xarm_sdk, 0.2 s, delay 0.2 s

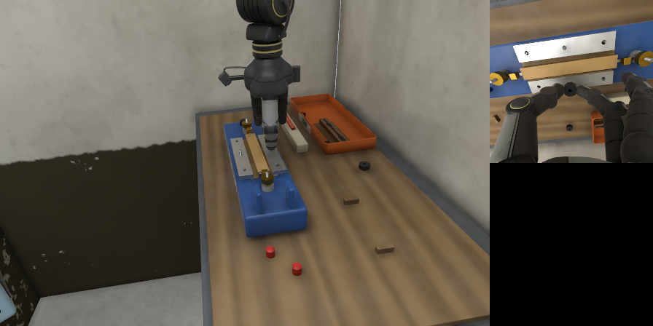R 707 -10 117, 1 0 -100, 73 69 1, 19, tips 0 -24 176, 30 95 176, 0 18 177, -30 97 176. Camera 197 -488 455, 57 65 -50, 72 -69 -7
arm.set_servo_cartesian([706.5, -10.4, 116.9, 179.6, 0.2, 133.4])
arm.set_gripper_position(107)
arm.move_thumb(0.0, -24.5, 175.6)
arm.move_index(30.3, 94.6, 176.0)
arm.move_middle(0.0, 18.0, 177.3)
arm.move_ring(-30.3, 97.1, 175.7)

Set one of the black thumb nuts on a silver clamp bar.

arm.set_servo_cartesian([707.0, -10.2, 109.5, 179.6, 0.2, 133.4])
arm.set_gripper_position(23)
arm.move_thumb(0.0, -14.7, 172.4)
arm.move_index(30.3, 94.7, 175.9)
arm.move_middle(0.0, 6.2, 173.0)
arm.move_ring(-30.3, 97.2, 175.7)
